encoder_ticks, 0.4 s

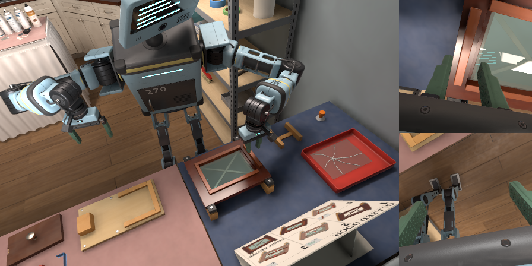R joints 126 68 -79 130 108 -104 64, 358 -297 278, 1 0 -100, 0 -100 0, 110. L joints 92 58 -67 113 81 -99 65, 457 300 137, 0 0 -100, 23 -97 0, 34. Torso joints 432. Base. Camera 1036 61 904, -68 4 -73, 18 98 -11
3483,2827,1146,3525,3274,869,2775,110,3098,2710,1287,3332,2974,926,2786,34,432,0,0,2048

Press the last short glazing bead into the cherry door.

3483,2827,1146,3525,3274,869,2775,110,3048,2704,1267,3319,2925,975,2779,34,432,0,0,2048
